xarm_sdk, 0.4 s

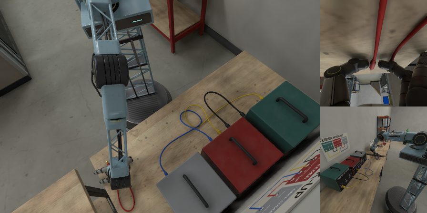R 735 -157 869, -46 -23 -86, 33 -94 8, 21, tips 0 -24 158, 30 123 158, 0 21 160, -30 125 157. Base. Camera 1019 142 1952, -47 1 -88, 22 97 -11
arm.set_servo_cartesian([735.0, -157.5, 869.2, 174.8, 30.4, 16.8])
arm.set_gripper_position(120)
arm.move_thumb(0.0, -23.6, 157.9)
arm.move_index(30.3, 123.2, 158.4)
arm.move_middle(0.0, 21.1, 160.1)
arm.move_ring(-30.3, 125.1, 156.5)
base.move(0.0, 0.0, 0.0)

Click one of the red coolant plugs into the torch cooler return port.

arm.set_servo_cartesian([735.1, -157.5, 867.1, 174.8, 30.4, 16.8])
arm.set_gripper_position(52)
arm.move_thumb(0.0, -17.8, 157.9)
arm.move_index(30.3, 125.0, 156.7)
arm.move_middle(0.0, 13.5, 160.1)
arm.move_ring(-30.3, 125.4, 156.7)
